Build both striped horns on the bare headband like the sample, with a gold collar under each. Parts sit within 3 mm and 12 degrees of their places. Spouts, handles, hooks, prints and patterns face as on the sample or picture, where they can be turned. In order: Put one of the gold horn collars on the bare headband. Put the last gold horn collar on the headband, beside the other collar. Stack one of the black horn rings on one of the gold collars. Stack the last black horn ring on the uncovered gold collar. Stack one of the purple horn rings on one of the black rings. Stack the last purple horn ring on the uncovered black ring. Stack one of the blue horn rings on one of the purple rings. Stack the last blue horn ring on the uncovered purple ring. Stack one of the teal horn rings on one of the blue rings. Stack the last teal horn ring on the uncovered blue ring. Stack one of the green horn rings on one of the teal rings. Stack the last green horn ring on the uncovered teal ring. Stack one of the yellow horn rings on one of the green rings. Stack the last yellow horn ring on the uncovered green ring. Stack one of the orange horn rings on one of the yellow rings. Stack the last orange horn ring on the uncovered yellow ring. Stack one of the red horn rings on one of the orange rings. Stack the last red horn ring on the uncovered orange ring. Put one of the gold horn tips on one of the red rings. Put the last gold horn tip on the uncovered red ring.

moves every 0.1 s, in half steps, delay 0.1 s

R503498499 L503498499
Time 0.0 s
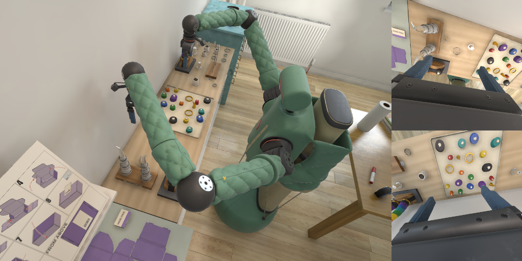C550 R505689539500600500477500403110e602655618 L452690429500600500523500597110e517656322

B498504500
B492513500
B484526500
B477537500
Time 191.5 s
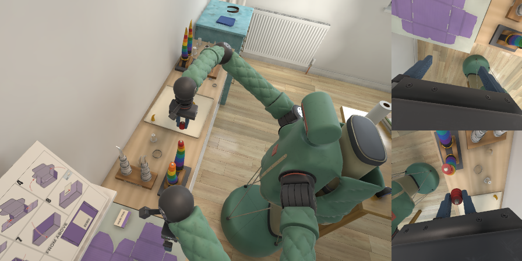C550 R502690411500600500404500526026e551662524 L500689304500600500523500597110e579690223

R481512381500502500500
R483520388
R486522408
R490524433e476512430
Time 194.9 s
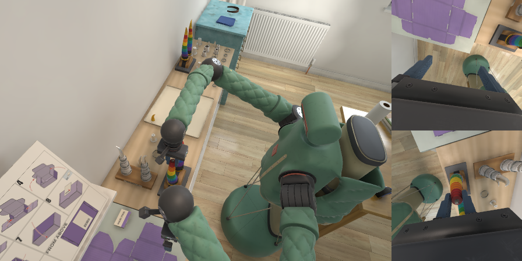C550 R494705374501600500404500528026e537666492 L500689304500600500523500597110e579689223

hold
R504496501500500500516
hold
hold
hold
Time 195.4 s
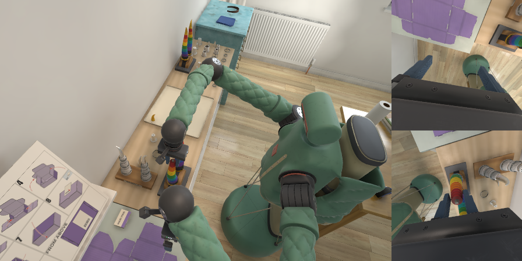C550 R495705374500600500404500528041e538665492 L500689304500600500523500597110e579689223

R501494503
R501478503
R502458507
R493448531
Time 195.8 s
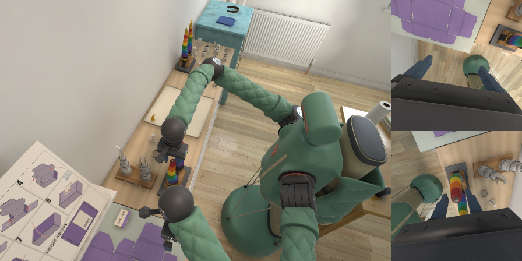C550 R494702374500600500404500528042e538665492 L500689304500600500523500597110e579689223

R482452562500498500496
R472474594498490499500
R465498615500480500500
R460520624500466500500
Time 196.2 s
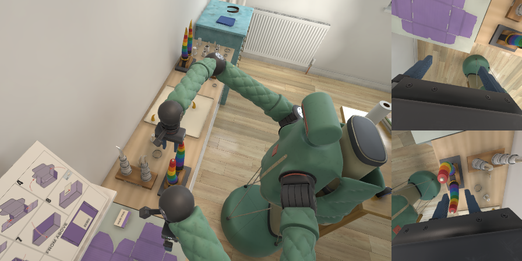C550 R490695389500600500403500523038e541663500 L500689304500600500523500597110e578689223

R460534622500452500500e508550577
R463544621500446500500
R466548617500444500500
R466552613502446501500
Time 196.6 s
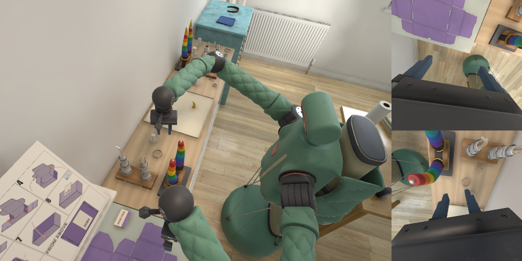C550 R482703415500600500401500489038e544673520 L500689304500600500523500597110e579689223

R464556612502446501500
R464558612500444500500
R465562615500444500500
R466562613499444502500e525550556
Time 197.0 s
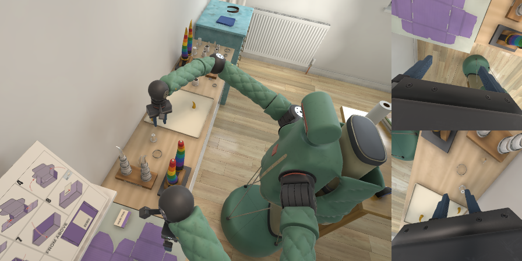C550 R474716439500600500413500450038e549685535 L500689304500600500523500597110e579690223

R467562609499444502500e523548549
R466562613500444500500
R465564609500446500500
R464566610502446501500
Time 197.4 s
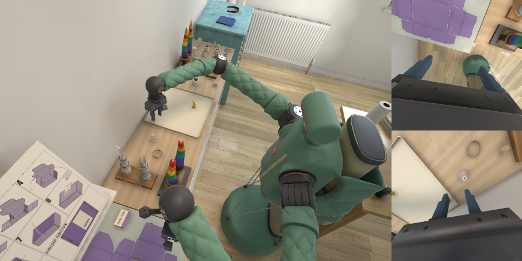C550 R466732465500600499444500417038e557698550 L500689304500600500523500597110e579690223

R464566610502446501500
R470560600500458500500
R474556589500470500500
R480550567501484503500
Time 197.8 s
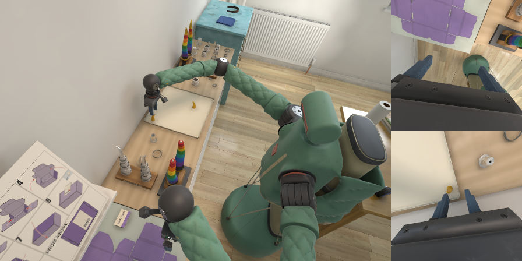C550 R460744485501600500470500404038e562705556 L500689304500600500523500597110e579690223

R486542546501492503500
R496530524
R501522509500500500500
R503508499
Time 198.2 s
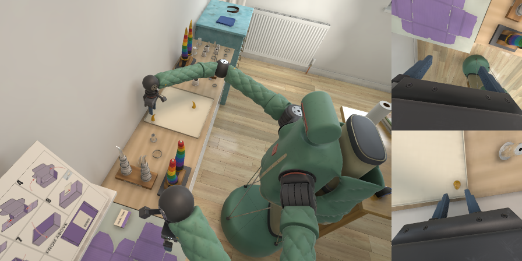C550 R457753493500600500476500403038e564710559 L500689304500600500523500597110e579690223

hold
R502498501
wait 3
R502496501
R501496498
hold
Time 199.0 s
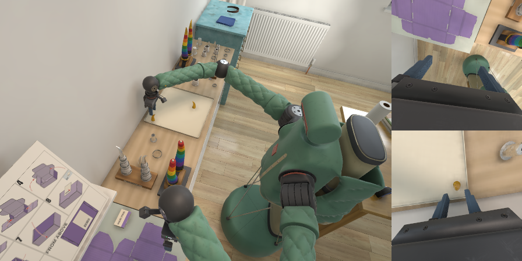C550 R457754493500600500476500403038e565710559 L500689304500600500523500597110e579690223

R502498501
hold
hold
R503518503500502500500
R503540503500504500500e492518493
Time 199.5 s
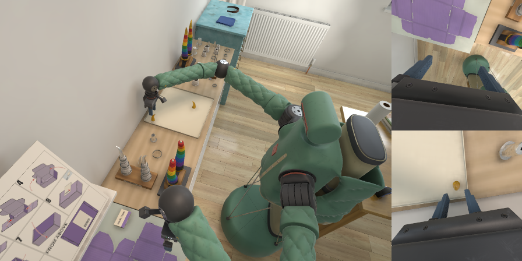C550 R457754493500600500476500403038e564711559 L500689304500600500523500597110e579690223

R503558503e492526493
R503560503e495532496
R504550501e492530493
R502528501499500502462
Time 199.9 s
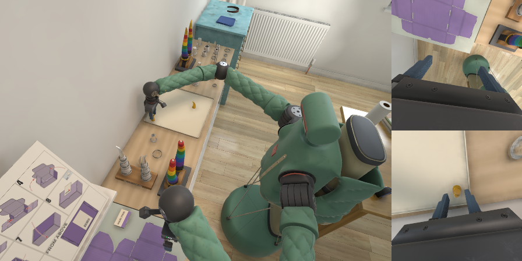C550 R457766493500600500474501403038e565715560 L500689304500600500523500597110e579690223

hold
R502500501
hold
R502494501
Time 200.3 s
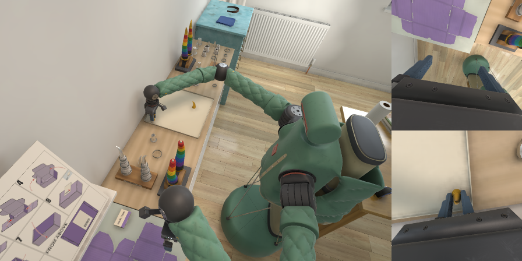C550 R457770493500600500474500403021e565717560 L500689304500600500523500597110e579690223

R502478501
R503458497
R511434476
R520418452500502500500
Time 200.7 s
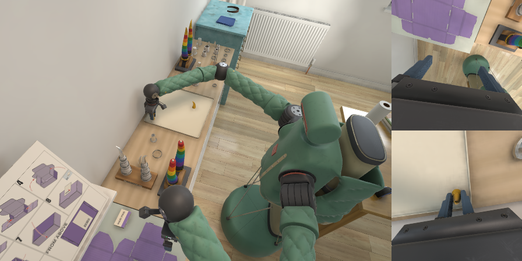C550 R457766493500600500474500403020e565715560 L500689304500600500523500597110e579690223

R528414427501510498500
R533418410501520498500
R536424400498534499500
R537430398498544499500e467464456
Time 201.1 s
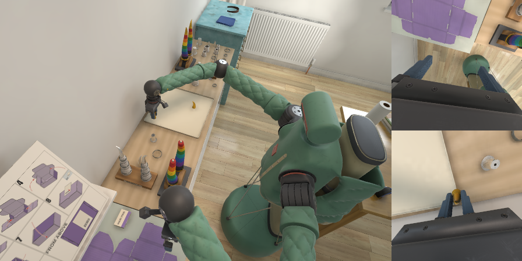C550 R462747475500600501464501407020e559706554 L500689304500600500523500597110e579690223

R539432397500550500500
R539432397500550500500
R540434395498550499500
R537436398498550499500
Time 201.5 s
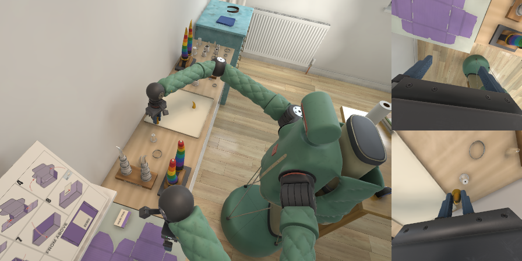C550 R469734456500600501437501423020e555698547 L500689304500600500523500597110e579690223

R537434397500550500500
R539434397500550500500
R539434397499550502500e470450430
R540432395499552502500
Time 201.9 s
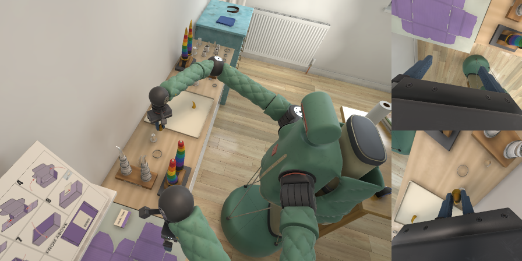C550 R476721433500600500413501451020e548689535 L500689304500600500523500597110e579690223

R539432399500550500500
R537432397498550499500
R538434395498552499500
R537434397500550500500
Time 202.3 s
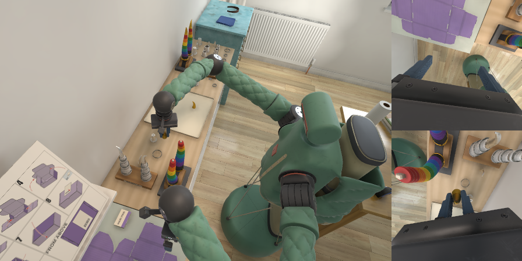C550 R483707411500600500401500486020e543677519 L500689304500600500523500597110e579690223

R539434397500546500500
R538438401499540502500e492446410
R534448412499530502500
R528460427498518499500
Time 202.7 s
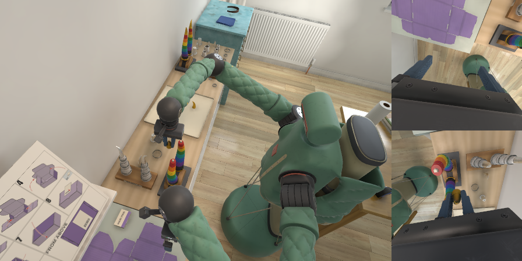C550 R490694388500600501402500520020e541664502 L500689304500600500523500597110e579690223

R521480448
R515496465
R510508484499500502500
R505512498
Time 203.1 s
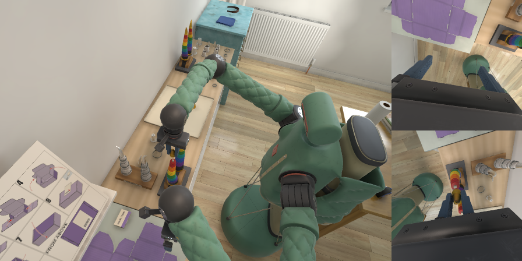C550 R494690375501600500404501528020e540660491 L500689304500600500523500597110e579689223

R504508501500500500500
hold
hold
hold
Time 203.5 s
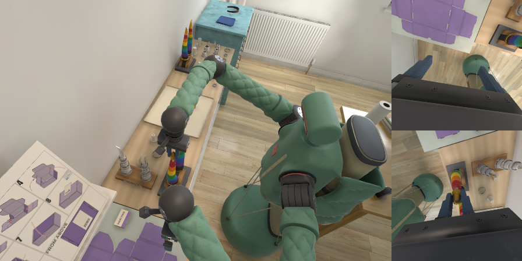C550 R495692375500600500404500528020e539661491 L500689304500600500523500597110e579689223

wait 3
R503498503
hold
R503496503
hold
hold
R503504499
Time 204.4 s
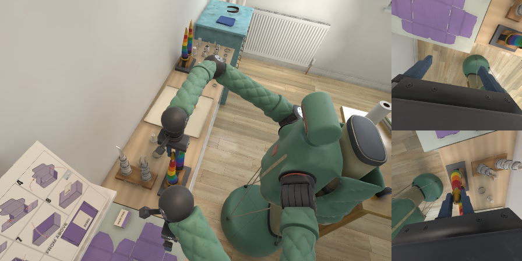C550 R495692375500600500404500528020e539661491 L500689304500600500523500597110e579689223

R503510499
R503512499
R502512501
R504514501
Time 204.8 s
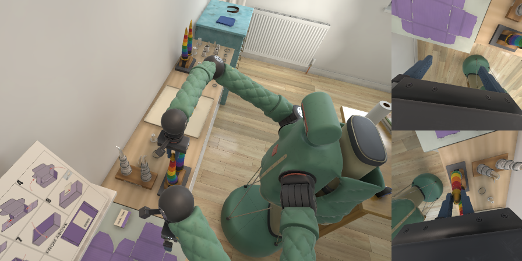C550 R495694375500600500404500528020e539662491 L500689304500600500523500597110e579689223

R503514503
R503514503
R504514501
R502512501
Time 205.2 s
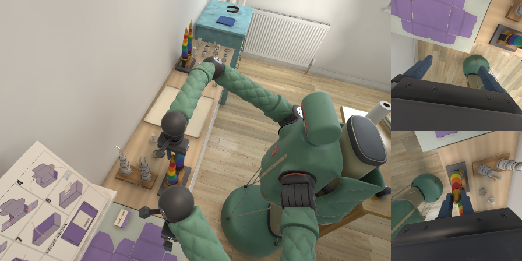C550 R495697375500600500404500528020e538663492 L500689304500600500523500597110e579689223

R502506501
R502500501
R504496501
R504494501
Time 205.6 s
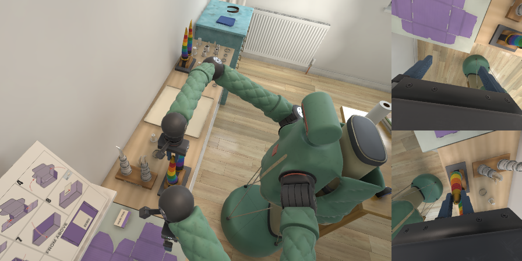C550 R495698375500600500404500528020e538664492 L500689304500600500523500597110e579689223

hold
hold
hold
R503496503500500500518
hold
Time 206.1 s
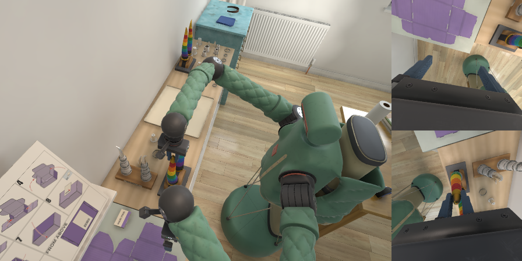C550 R495698374500600500404500528020e538664492 L500689304500600500523500597110e579689223

hold
hold
R504494501
R502480505
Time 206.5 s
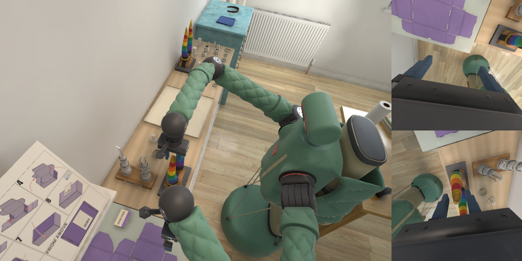C550 R495698375500600500404500528038e538664492 L500689304500600500523500597110e579689223

R505468515
R511468546
R516480580499498502504
R518494609500488500500
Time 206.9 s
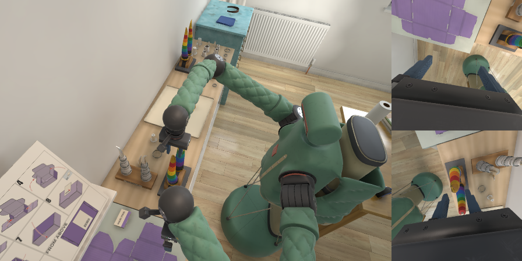C550 R496693381500600500404500528038e540662495 L500689304500600500523500597110e579689223

R521506625500478500500e523528602
R523518632500466500500e529534608
R523526630500456500500e543518609
R524532623501450498500e547520604
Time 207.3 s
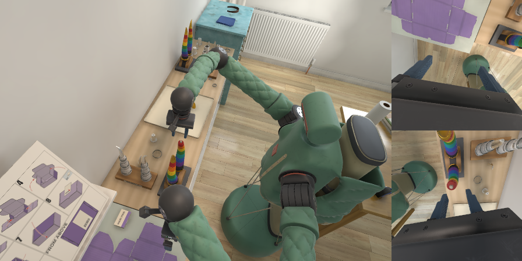C550 R501695407499600500400499509042e547666518 L500689304500600500523500597110e579689223

R524536623501448498500e544538601
R524542623501448498500
R520546626500448500500
R521548625500448500500
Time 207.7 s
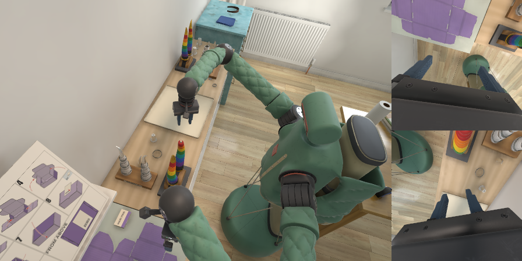C550 R506704433500600500404500471042e558673541 L500689304500600500523500597110e579690223

R523548619500448500500e553562583
R522550621502448501500
R521550618502448501500
R520552620501448498500
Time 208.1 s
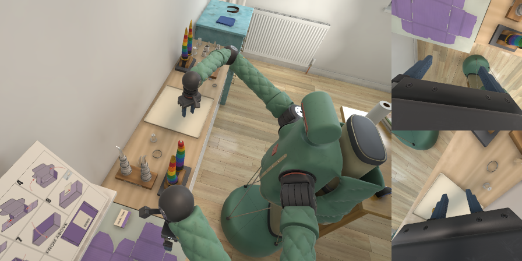C550 R510715459499600500422499437042e572686562 L500689304500600500523500597110e579690223

R521552618501448498500e575556570
R521554618500448500500e581552565
R522554616500450500500e583548560
R521554618502450501500
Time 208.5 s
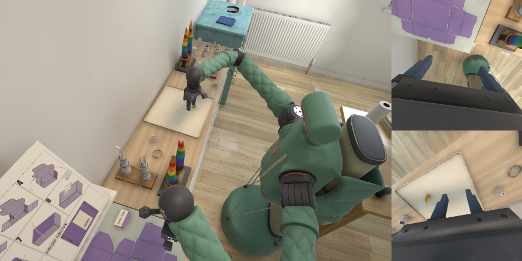C550 R515727484500600499452499412042e590699578 L500689304500600500523500597110e579690223

R521554618502448501500
R520554616500450500500
R521554614500454500500e584534537
R520554609500464500500e580530531
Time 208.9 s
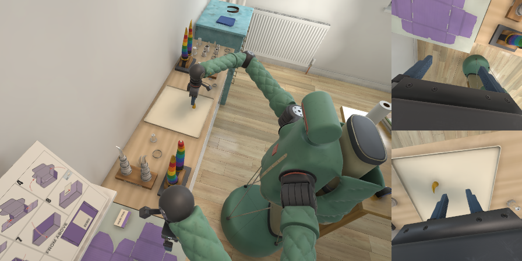C550 R519739508500600500486500401042e610708589 L500689304500600500523500597110e579690223

R517550595502478501500e568526524
R513544569502488501500e546518514 Le490500505
R508538548
R506530525
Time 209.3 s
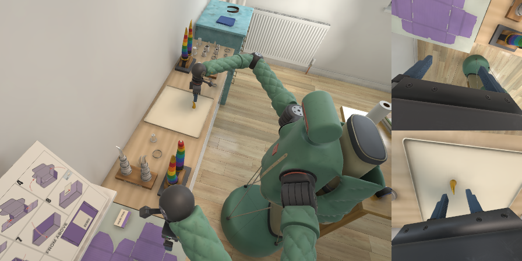C550 R523750526500600500502500400042e626713594 L500689304500600500523500597110e579690223

R502520507
R502510501
hold
hold
